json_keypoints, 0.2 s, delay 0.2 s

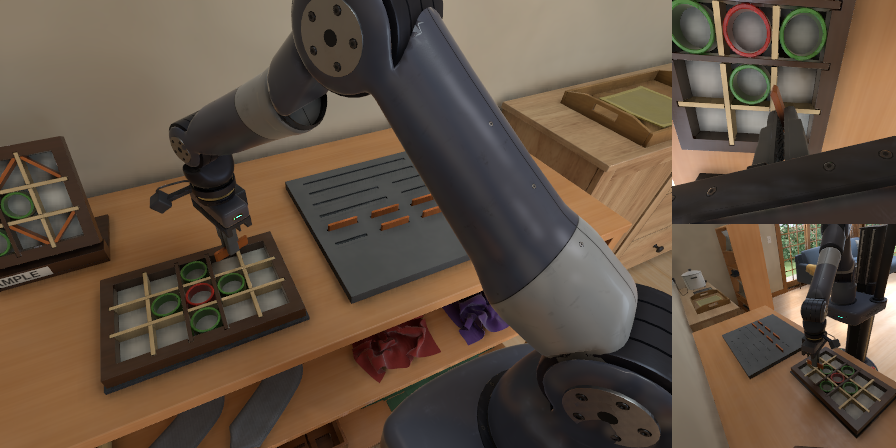R 542 275 86, 0 -1 -100, 94 35 0, 5. Base. Camera 6 302 605, 67 -30 -68, -41 -91 0
{"arm": {"points": [541.8, 275.8, 205.7, 530.5, 270.7, 85.6, 553.9, 279.5, 85.7]}, "base": [0.0, 0.0, 0.000]}

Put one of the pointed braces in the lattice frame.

{"arm": {"points": [550.5, 378.3, 205.5, 542.2, 372.8, 85.5, 559.5, 383.1, 85.5]}}
